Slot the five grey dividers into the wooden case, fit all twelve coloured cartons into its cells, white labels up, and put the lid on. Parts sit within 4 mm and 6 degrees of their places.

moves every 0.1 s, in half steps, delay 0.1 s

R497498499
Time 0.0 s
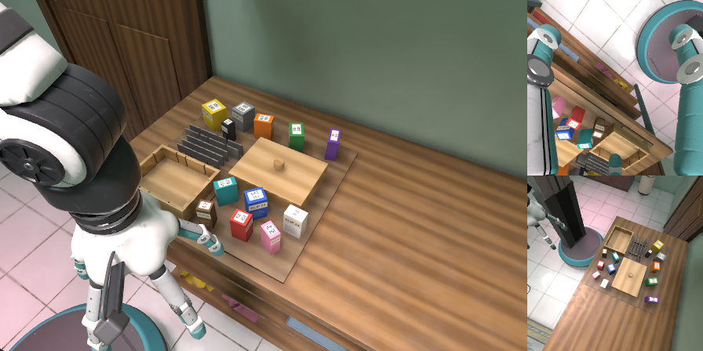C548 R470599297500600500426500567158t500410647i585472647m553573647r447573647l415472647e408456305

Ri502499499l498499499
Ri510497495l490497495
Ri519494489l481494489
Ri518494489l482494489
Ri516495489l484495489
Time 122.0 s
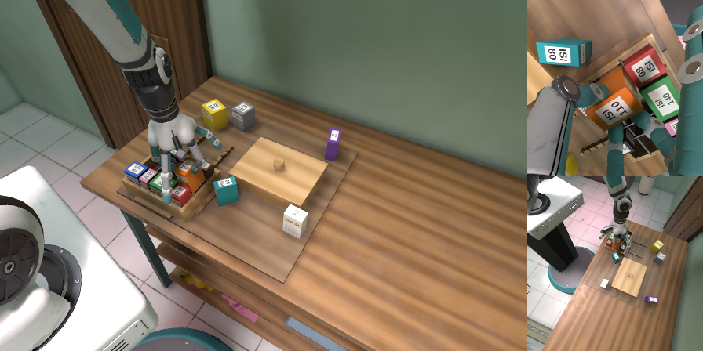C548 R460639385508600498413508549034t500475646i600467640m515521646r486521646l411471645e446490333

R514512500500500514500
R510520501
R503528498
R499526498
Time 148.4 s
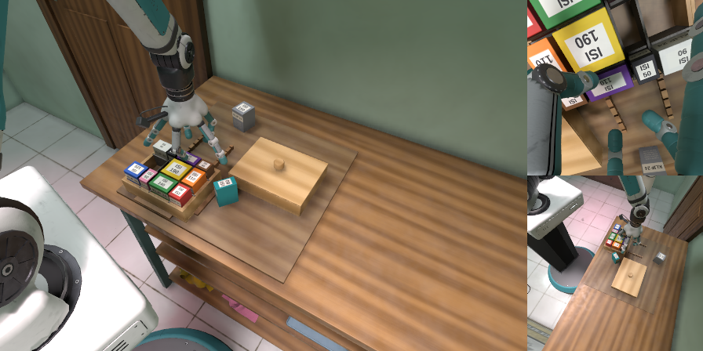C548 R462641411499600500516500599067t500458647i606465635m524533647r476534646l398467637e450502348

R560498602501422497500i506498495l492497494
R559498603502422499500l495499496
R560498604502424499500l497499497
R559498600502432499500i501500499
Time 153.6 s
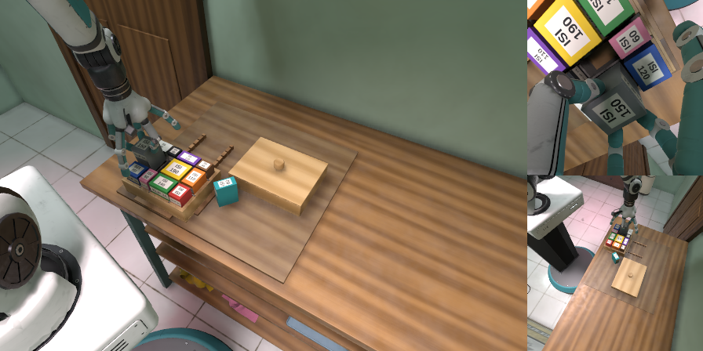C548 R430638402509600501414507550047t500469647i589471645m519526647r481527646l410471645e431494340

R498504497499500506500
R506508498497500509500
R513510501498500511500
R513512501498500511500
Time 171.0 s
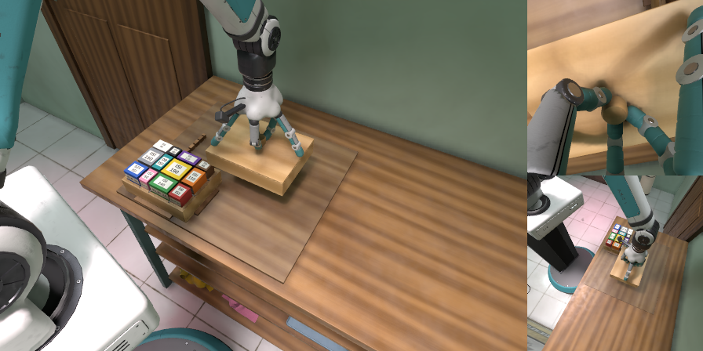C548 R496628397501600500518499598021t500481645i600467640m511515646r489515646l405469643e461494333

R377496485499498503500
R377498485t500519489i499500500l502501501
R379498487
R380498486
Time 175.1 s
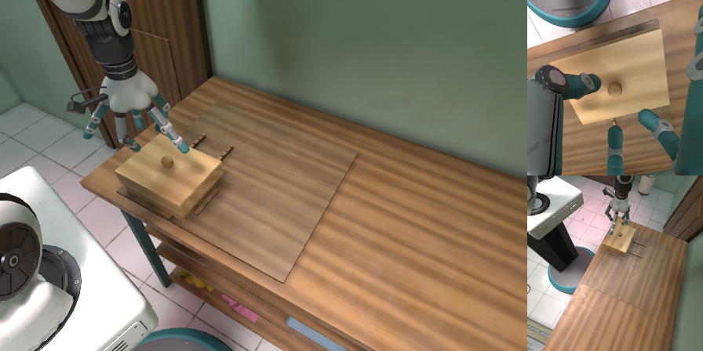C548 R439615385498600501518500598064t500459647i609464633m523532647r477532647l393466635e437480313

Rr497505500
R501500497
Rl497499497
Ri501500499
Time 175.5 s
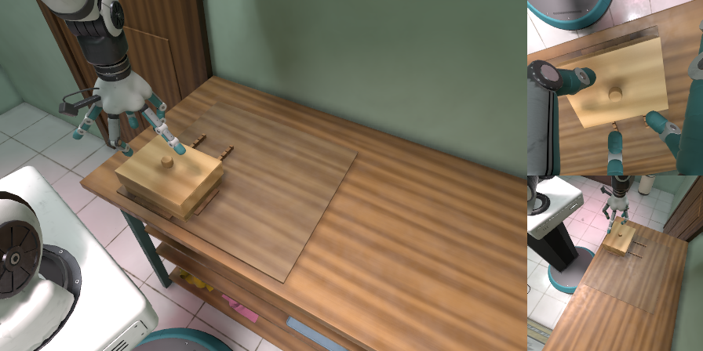C548 R438615384498600500518500598074t500455646i611464631m527537647r474536647l389464631e437480312

hold
Rl498499498
Ri502499498
hold
Rl499500499
Ri501500499
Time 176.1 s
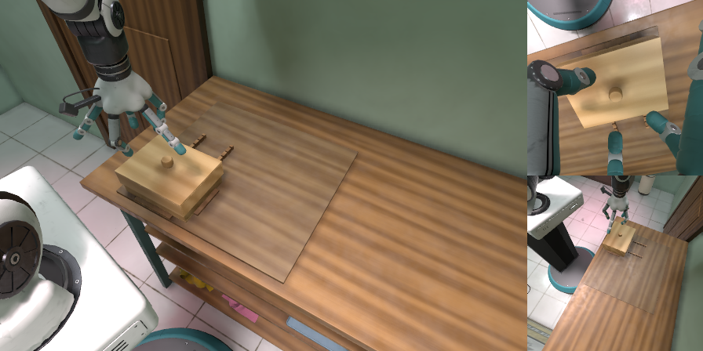C548 R438615384498600500518500598074t500455646i612463629m527537647r474536647l387463629e437480312

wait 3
Ri502499498
hold
hold
Ri501500499
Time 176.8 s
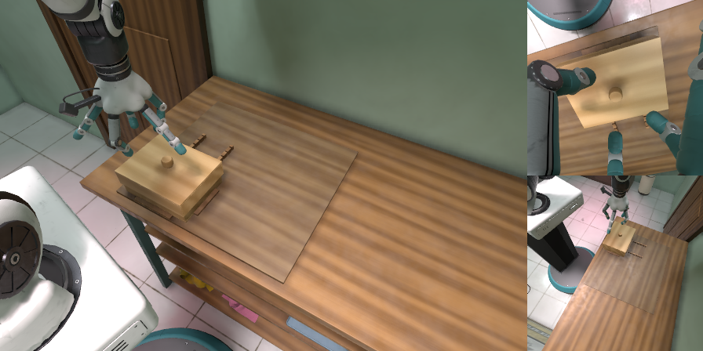C548 R438615384498600500518500598074t500455646i612463630m527537647r474536647l387464629e437480312

hold
hold
hold
hold
Ri502499498
hold
hold
Ri501500499
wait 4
Ri502499498
hold
hold
Ri501500499
done
